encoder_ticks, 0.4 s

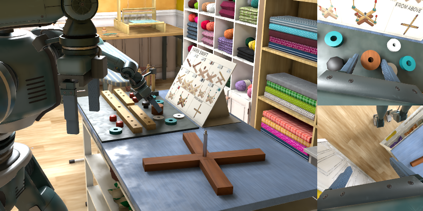R joints -8 126 29 110 -51 93 -147, 353 -326 360, 0 0 -100, 0 100 0, 110. L joints 91 111 -117 99 -112 31 28, 321 652 40, 51 26 -82, 46 -89 0, 66. Torso joints 399. Base. Camera 614 -1028 634, -16 93 -33, 99 17 0
1956,3478,2379,3298,1473,3108,375,110,3079,3312,717,3169,775,2405,2370,66,399,0,0,2048

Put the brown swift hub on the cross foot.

1956,3478,2379,3298,1473,3108,375,110,3078,3312,716,3169,775,2403,2369,28,399,0,0,2048
